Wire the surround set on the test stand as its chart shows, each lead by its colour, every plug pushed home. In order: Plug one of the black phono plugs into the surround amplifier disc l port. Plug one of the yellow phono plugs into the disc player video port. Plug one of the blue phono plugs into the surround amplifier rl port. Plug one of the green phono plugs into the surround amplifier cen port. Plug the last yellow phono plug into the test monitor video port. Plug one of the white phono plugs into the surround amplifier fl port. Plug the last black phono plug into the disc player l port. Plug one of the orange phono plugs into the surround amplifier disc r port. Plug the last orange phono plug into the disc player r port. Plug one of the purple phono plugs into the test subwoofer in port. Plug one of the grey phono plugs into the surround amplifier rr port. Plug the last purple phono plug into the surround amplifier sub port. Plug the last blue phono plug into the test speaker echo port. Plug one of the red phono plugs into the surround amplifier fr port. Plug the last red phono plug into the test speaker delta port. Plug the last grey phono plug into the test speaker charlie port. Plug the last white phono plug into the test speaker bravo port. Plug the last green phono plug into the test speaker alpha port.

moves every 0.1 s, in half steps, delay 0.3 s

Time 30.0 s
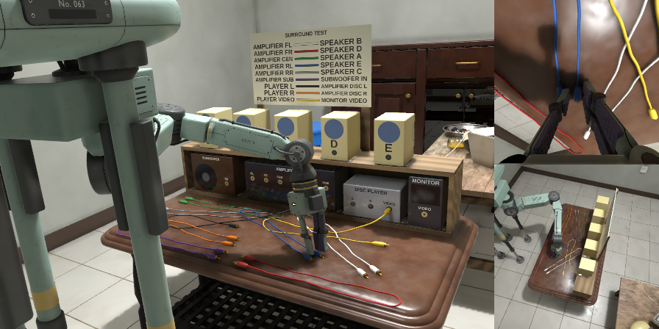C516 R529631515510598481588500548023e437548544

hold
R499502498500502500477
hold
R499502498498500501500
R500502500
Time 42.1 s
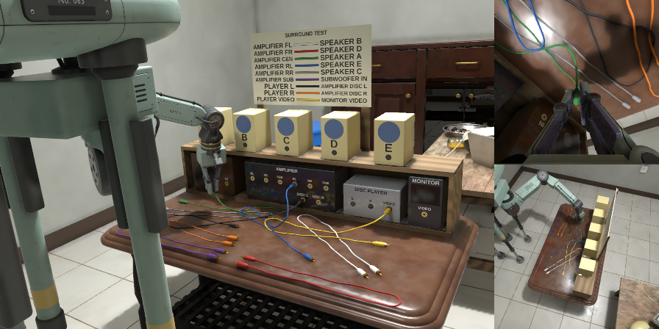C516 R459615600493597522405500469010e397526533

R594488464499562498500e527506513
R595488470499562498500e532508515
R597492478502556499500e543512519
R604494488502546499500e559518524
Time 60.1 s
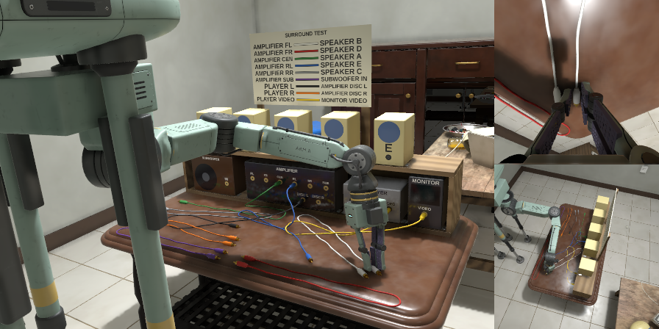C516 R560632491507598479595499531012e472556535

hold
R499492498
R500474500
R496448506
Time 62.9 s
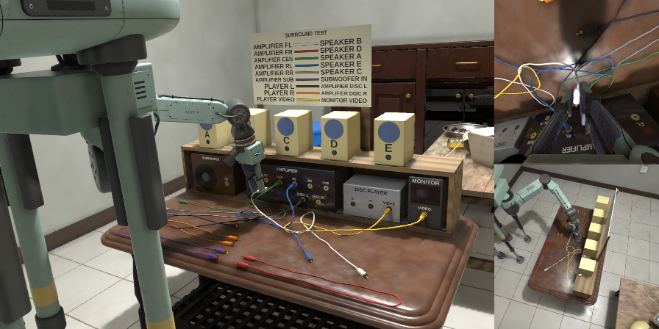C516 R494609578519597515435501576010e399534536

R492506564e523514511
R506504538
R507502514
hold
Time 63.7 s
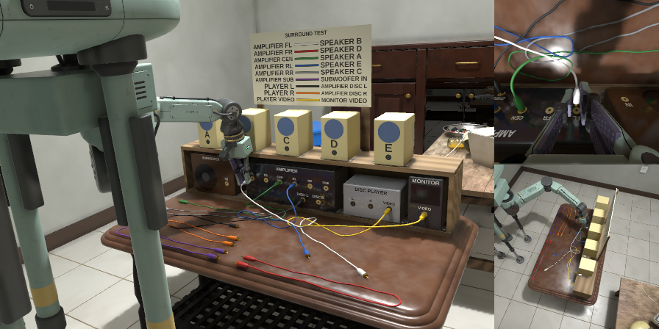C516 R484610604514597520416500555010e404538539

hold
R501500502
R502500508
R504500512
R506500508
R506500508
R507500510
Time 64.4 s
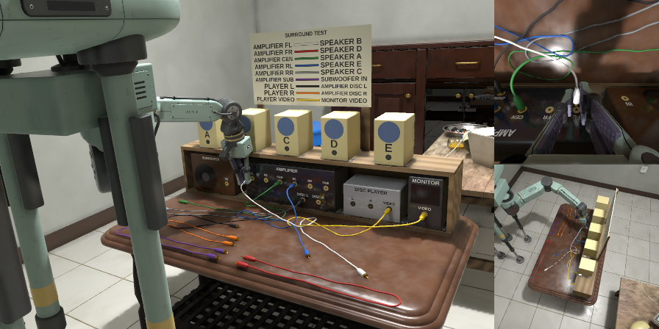C516 R484610605514597520417500555010e404538539

R507498510
R508498512502498499500
R509498513
R509498513504500498500
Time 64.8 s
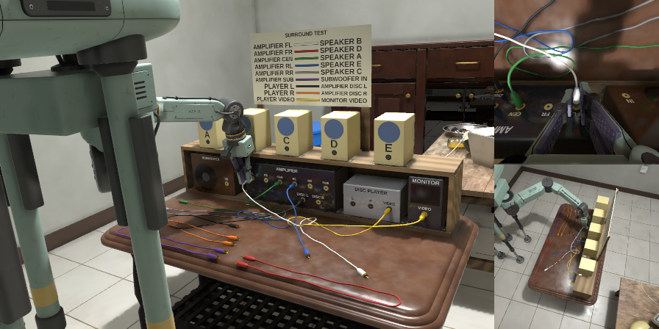C516 R485610607513597520417500555010e406539540

R510498515
R508498512
R509498513
R500500500500500500500
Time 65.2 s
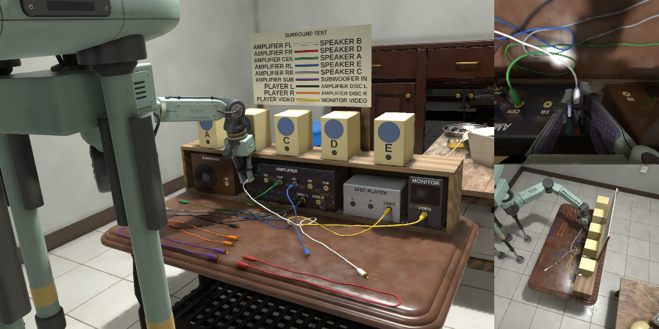C516 R486610608513597520416500555010e408539540

R500500500504500498500
hold
hold
hold
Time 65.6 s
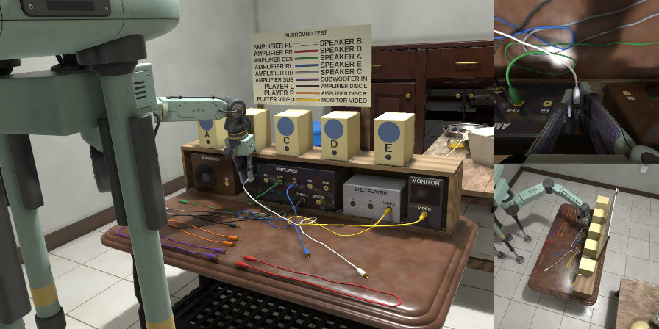C516 R486610608512597519416500555010e409539540

hold
R500498500502500499512
hold
R500498500
hold
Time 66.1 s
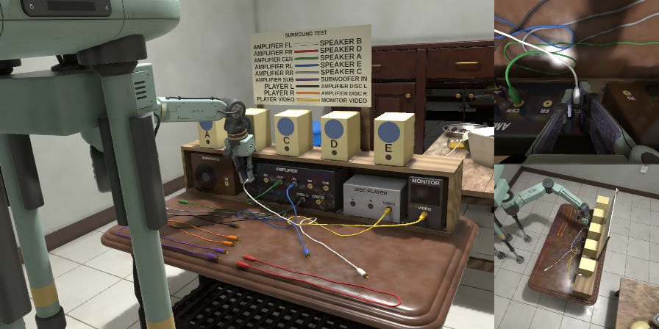C516 R486610608513597520416500555010e408539540

hold
R496490493
R490480485498502501500
R482478469498516501500
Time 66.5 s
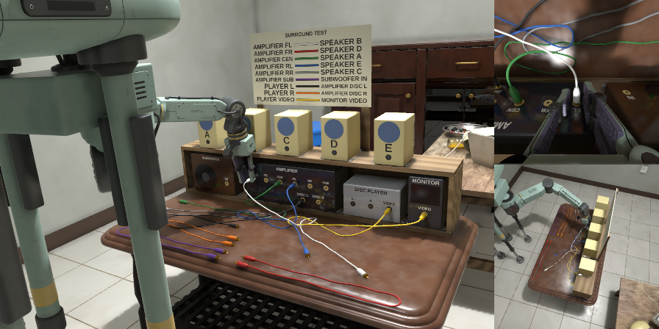C516 R486610608513597521416500555023e408539540

R477484454498534501500
R474494448500552500500e444498477
R478502448498562501500e452508480
R482506451498564501500e463516485
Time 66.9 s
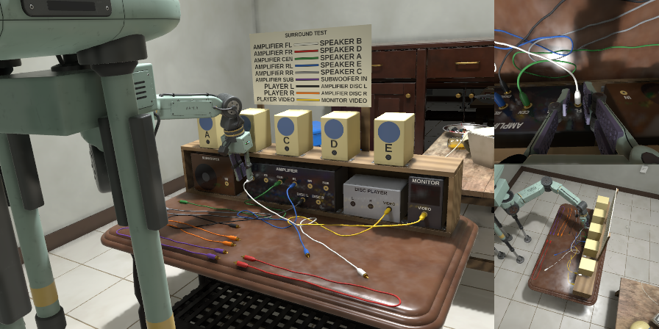C516 R483606603514597519421499561023e404537539

R485508452498566501500e465516484
R486508454498566501500e474518488
R487510453498566501500e479518490
R489512452498568501500e482518491
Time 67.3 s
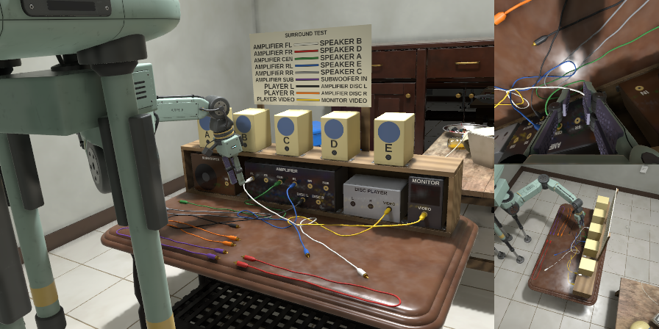C516 R479607592521597511457499590023e393539534

R490510454498566501500e488518495
R490510454498566501500e491516496
R492514453499566503500e494510496
R493518454501562502500e500512500
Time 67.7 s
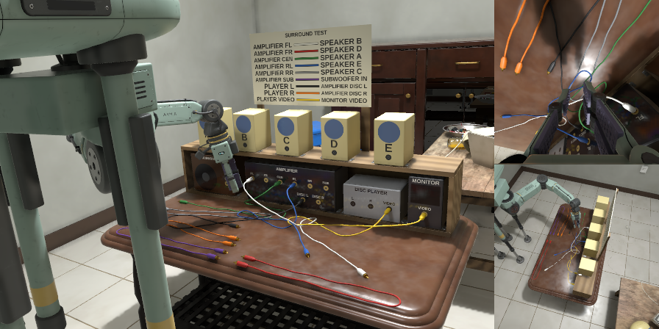C516 R476609582523597499506499600023e388543532

R495524455500556500500e497518499
R495532464498538501500e497520499
R497532477500518500500e497514499
R499524489500506500500
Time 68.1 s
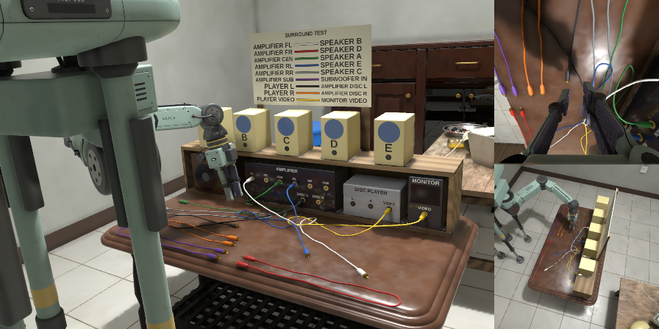C516 R474612571519598489552500586023e386545531

hold
hold
hold
hold
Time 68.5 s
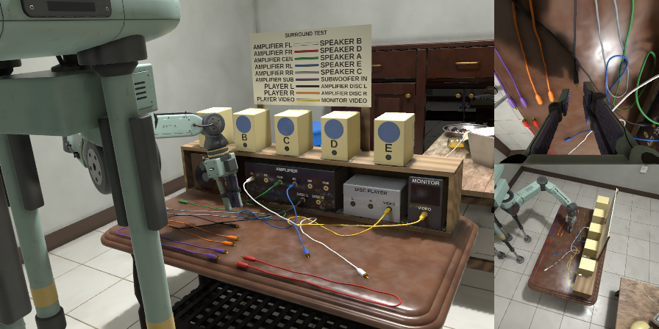C516 R474618567517598486563500578023e385549530

R506518490500494500500
R512536483500490500500
R512548483500490500500
R508548489500494500500
R504542494e503514501
R502532499500498500500e503510501
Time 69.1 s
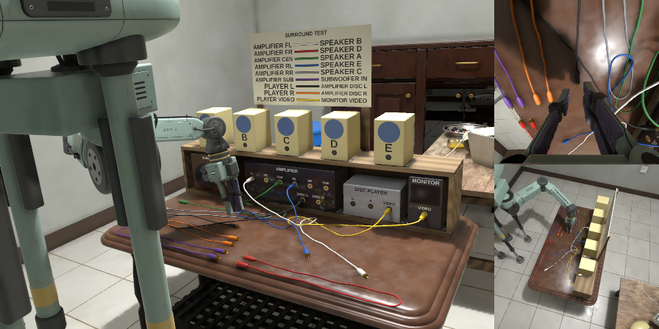C516 R475621565517598487560500580023e385551530

R500518500
R502510499
hold
R500502500
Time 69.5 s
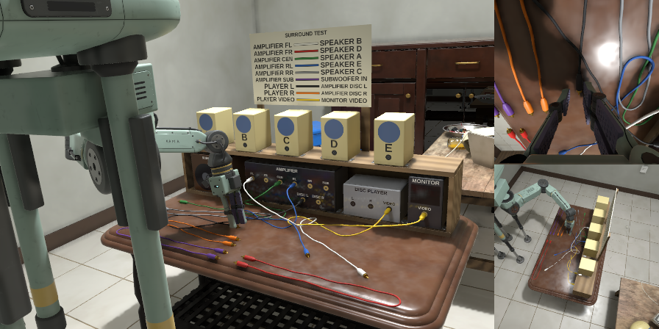C516 R476630564518598487557500582023e386555531

hold
hold
R492500506
R483500515
R479500520
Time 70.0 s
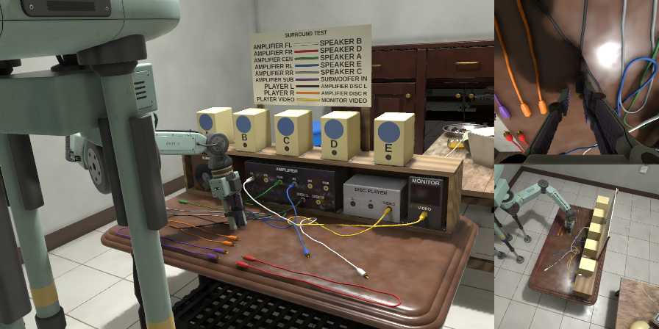C516 R476632564518598488557500582022e386556531

R479500517
R488500511
R496502504
hold
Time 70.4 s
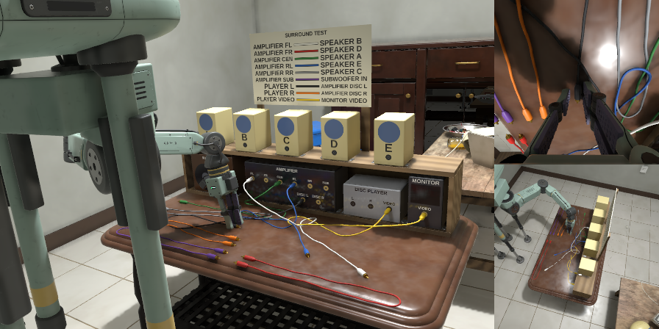C516 R473632567518598487557500582023e385556530

hold
hold
R500502500500500500478
hold
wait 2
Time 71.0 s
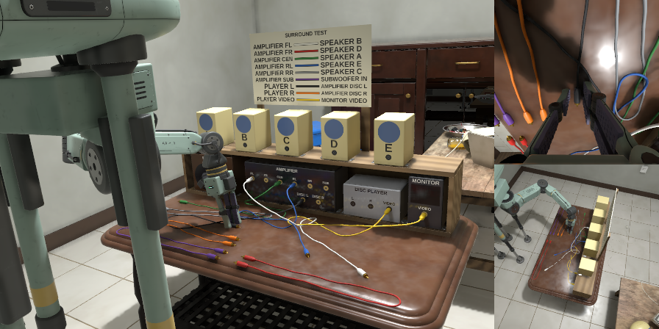C516 R472632567518598488557500582022e384556529

hold
hold
R500492500
R500476500
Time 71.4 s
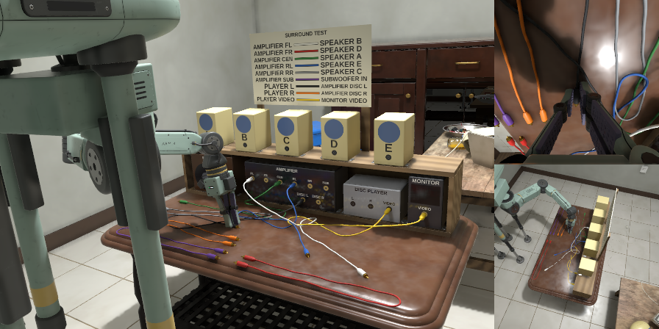C516 R472632568518598488557500582011e384556529

R502452499500498500500e498472501
R508426498500494500500
R526416494500480500500e505454506
R554428486497464499500e520456512
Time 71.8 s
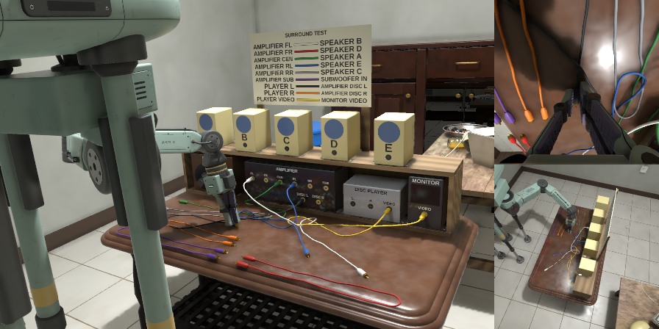C516 R472629568518598488557500582010e384555529

R579446483497452499500e535462520
R590466479500446500500e549472527
R597482478502446499500e557480529
R598490477501446497500e564480528
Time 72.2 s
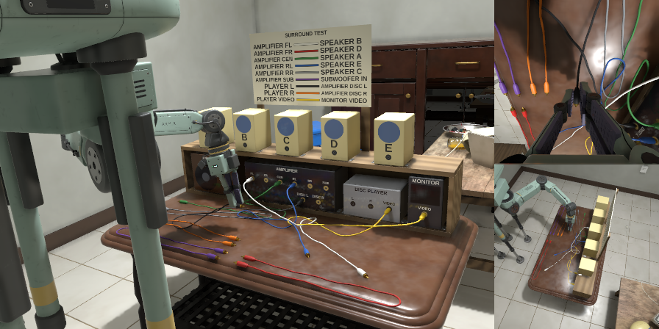C516 R478613566520598490544500590010e386546531

R598496477498446496500e570482527
R600496476499444498500e581482527
R597496480502444499500e588478523
R601498478501444497500e595482519
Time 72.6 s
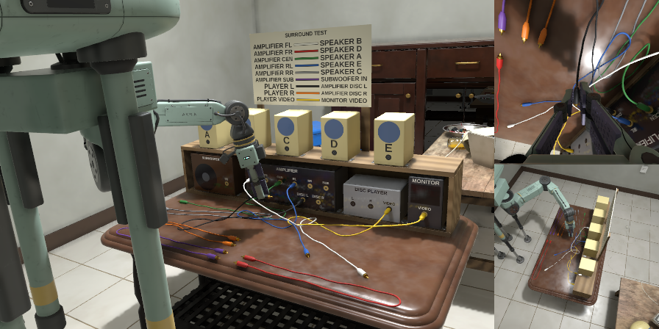C516 R499608561522598499504500600010e398540537

R601500478501446497500e604486515
R597502480502446499500e606494509
R602506480502444499500e614498503
R601512483501446497500e616502495
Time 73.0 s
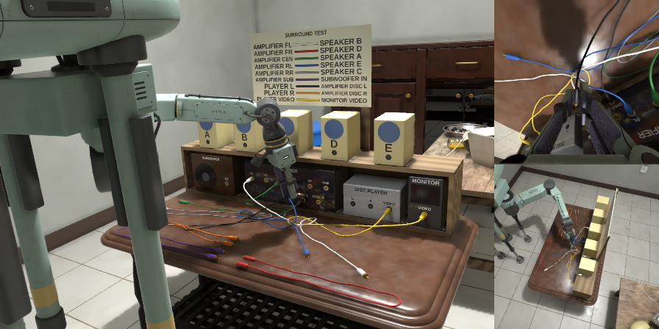C516 R518607557522597507467500594010e419536542

R596528490501452497500e611512489
R586550501502462499500
R565556514502476499500
R540542522
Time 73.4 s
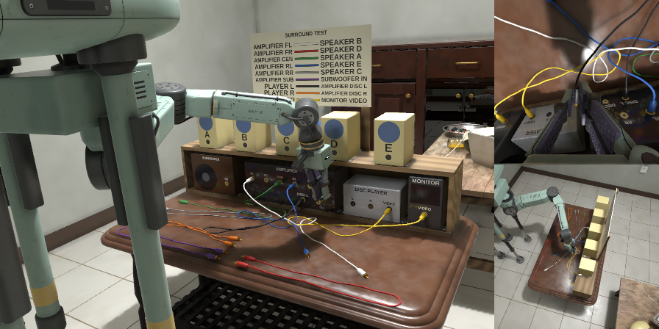C516 R540608552517597516432500574010e443535543

R518522522501498497500
R505508513
hold
hold
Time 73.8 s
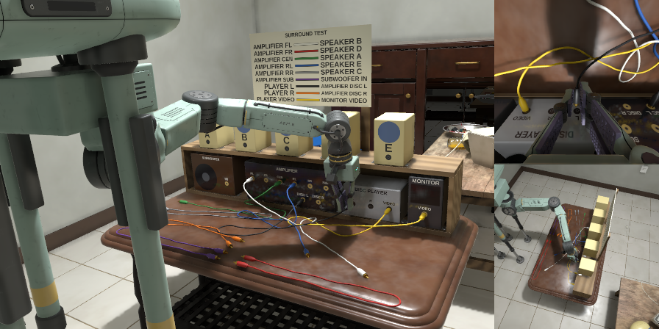C516 R557618553513597520417499555010e461542540

R500500500
hold
hold
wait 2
R501500502
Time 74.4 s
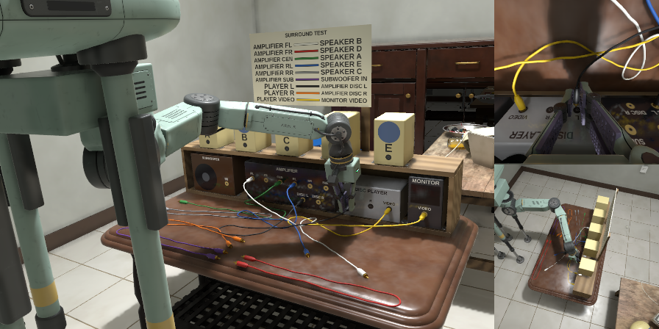C516 R558620555514597521416500555010e461543540

R501500506
R505500509
R505500511
R507500510
R506498508
R508498507
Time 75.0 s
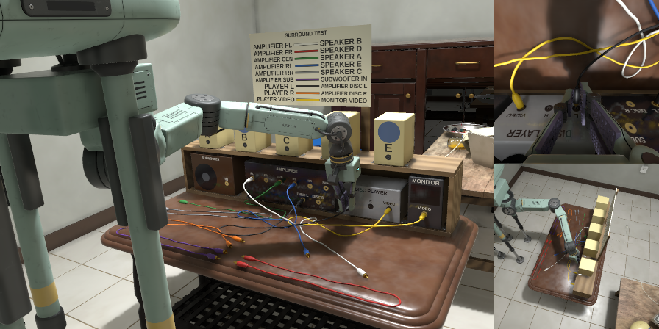C516 R559620557514597520417500555010e462544539

R510498511
R511498512
R509498513
R510498515
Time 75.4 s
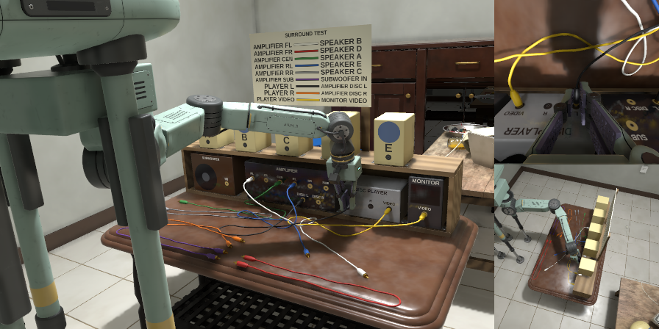C516 R560620558513597520416500555010e463544539

R509500513
R500500500500500500500
hold
R500500500500500500500
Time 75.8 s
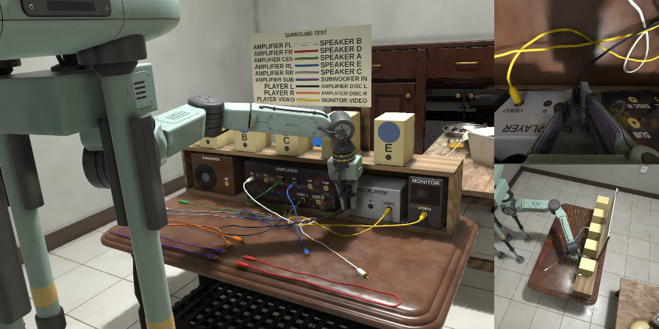C516 R561620559513597520416500555010e464545539

R500500500
hold
hold
R500500500500500500512
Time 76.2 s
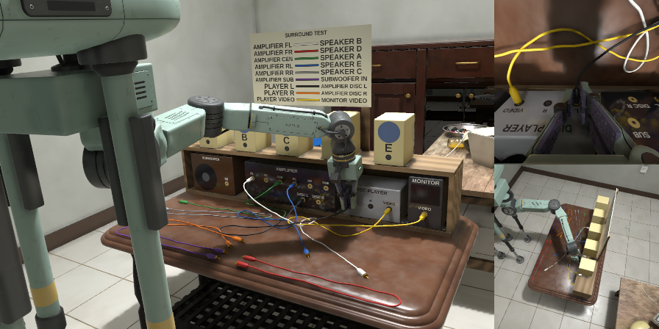C516 R561620559513597520416500555010e464545539

R500500500502500499500
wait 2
R500498500
R496486496
R488470490498502501500
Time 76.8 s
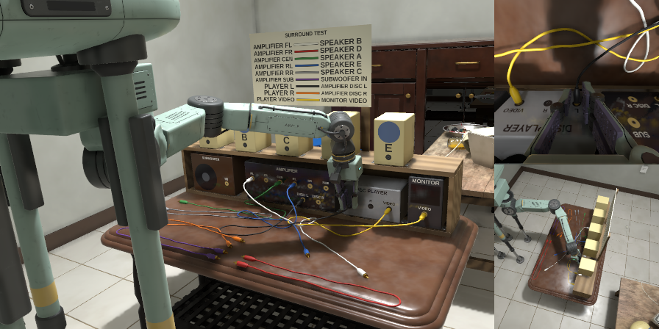C516 R561620559514597521416500555022e464545539

R464458478498508501500
R436456467500516500500e426464517
R413466470500534500500e400468519
R406480478498552501500e391482515
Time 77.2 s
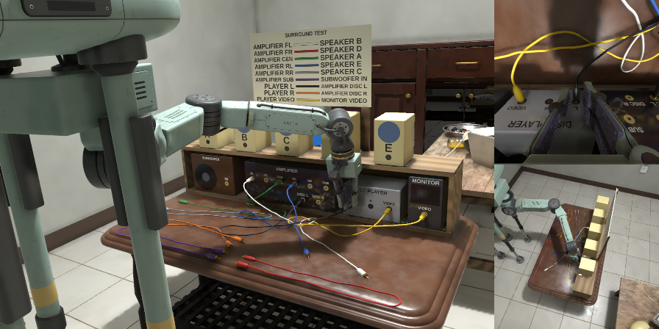C516 R560616558514597520417500555023e462543539

R400490483496560502500e381494509
R400494488496562502500e386502501
R402496491499562503500e392506494
R399496491499564503500e393506487
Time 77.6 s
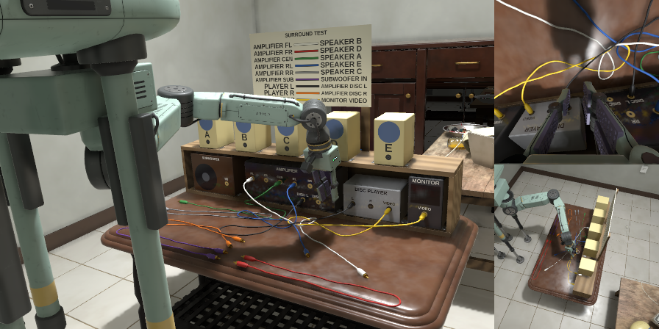C516 R542609552518597517433500574023e442537543

R399498491499564503500e396508481
R402498493498562501500e405514476
R401500494499564503500e410514472
R401500494499564503500e412516468
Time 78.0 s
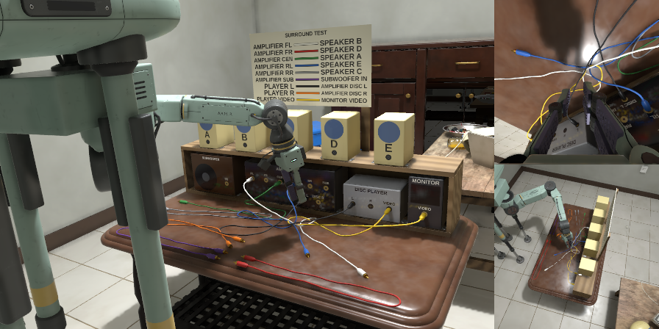C516 R520608550523597507474500596023e417538542

R402502493499564503500e423520467
R404508492498564501500e431520465
R403524491499558503500e431520461
R410536490499546503500e441522463
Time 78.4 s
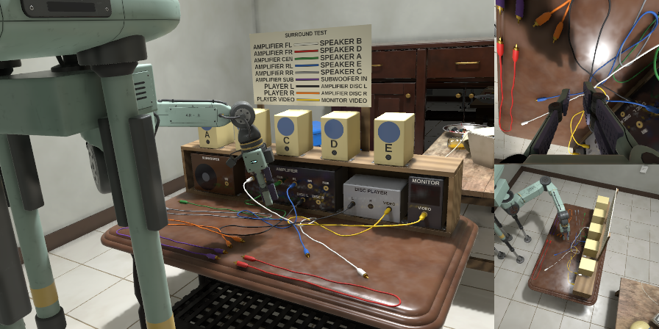C516 R499607548522597496520499598023e396541536

R436542492499528503500e459522472
R467540497e479518486
R487530497500502500500e493516495
hold
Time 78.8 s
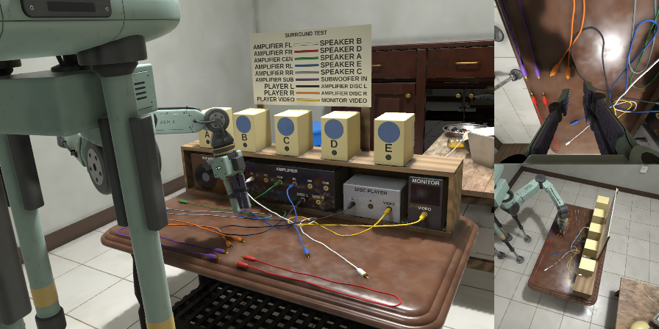C516 R481611547519598488556500583023e381545528

hold
hold
hold
R513518487
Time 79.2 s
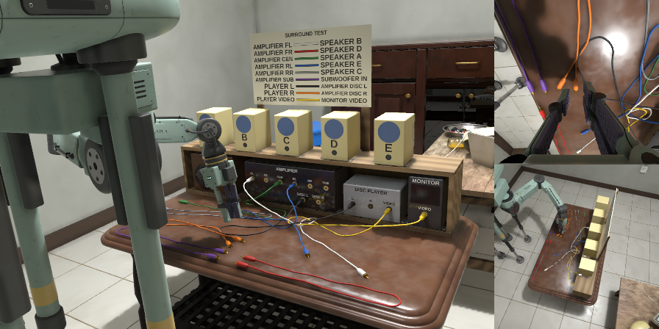C516 R474617546518598486563500578023e378548525

R527536473500502500500
R529546472
R520548478
R510542488
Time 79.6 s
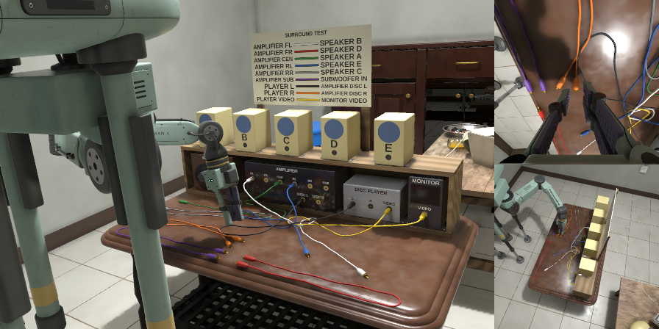C516 R476620544517598486563500578023e379549526

R503532496500500500500
R500520500
R500510500
R500504500
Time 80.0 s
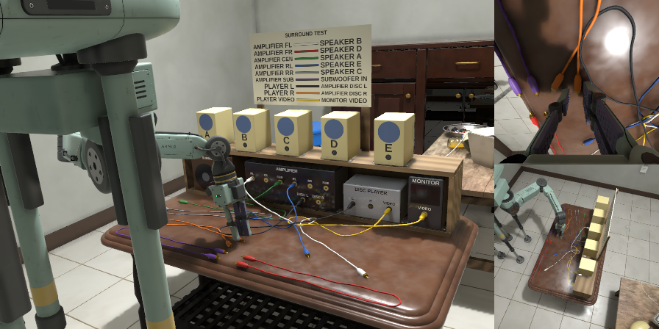C516 R479630540517598486563500577023e382555528

hold
hold
R492502506
R484500513
R479500517
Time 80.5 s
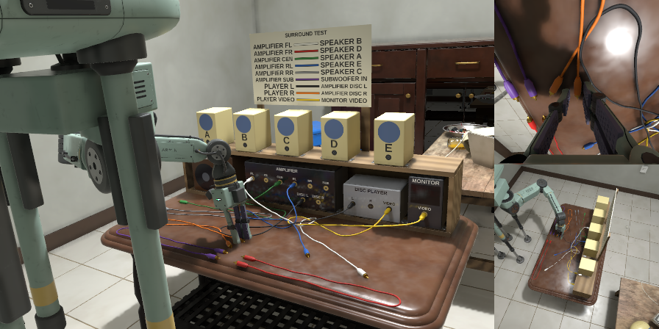C516 R479632540517598486563500577022e382556528

R481500516
R488502511
hold
hold
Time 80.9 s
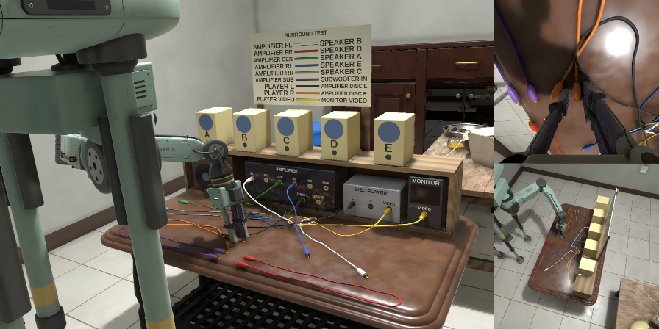C516 R477631542517598486563500577023e381556527

hold
hold
R500502500500500500477
hold
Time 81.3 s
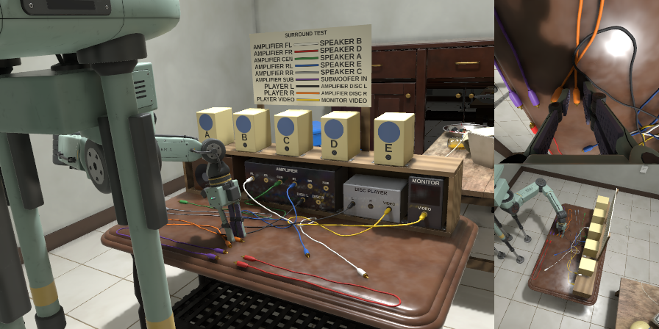C516 R475631544517598486563500577023e380556526

hold
hold
hold
hold
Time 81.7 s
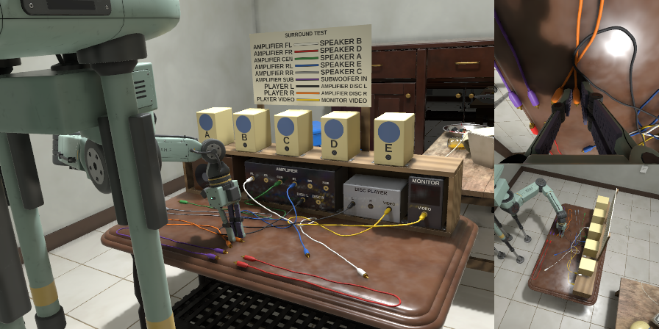C516 R475632544517598486563499577016e380557526

R500492500
R500476500
R500450500500494500500
R505424502498486501500
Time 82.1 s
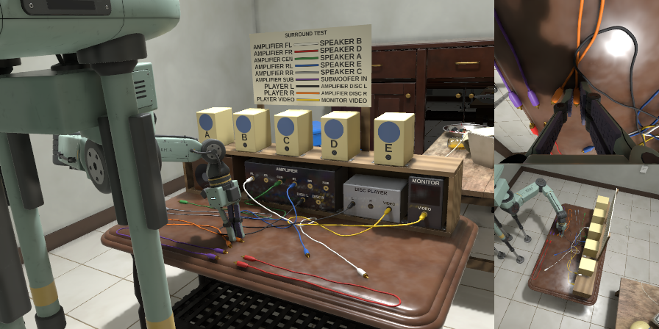C516 R475632543517598486563500577010e380557526

R520414508498472501500e506450508
R539422516500454500500e522448516
R558442522499442498500e537460524
R573462528499438498500
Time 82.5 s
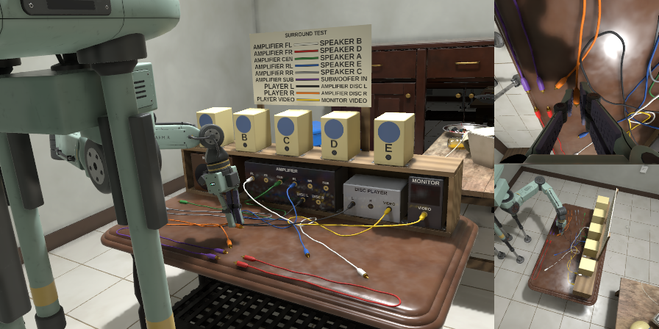C516 R476619544518598488557500582010e379552526

R582476533499436498500
R582484535501436497500
R585488535501436497500e575478534
R585490535502438499500
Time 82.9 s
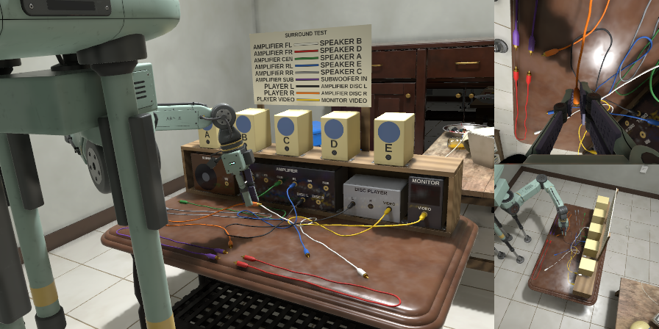C516 R488608548522597495523500597010e387543531

R586494533502438499500
R587500535503436496500
R582512535504438498500e590494519
R580530534502438499500e598502516
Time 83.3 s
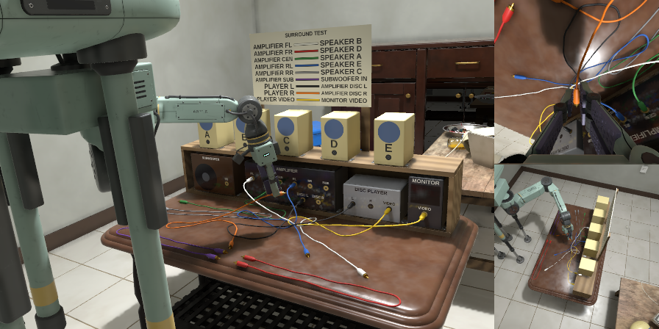C516 R509605557522597506470501595010e403539539

R568554533502442499500e589520511
R552576532504452498500e575536507
R538572530504466498500e553538502
R525552528502484499500e538530501
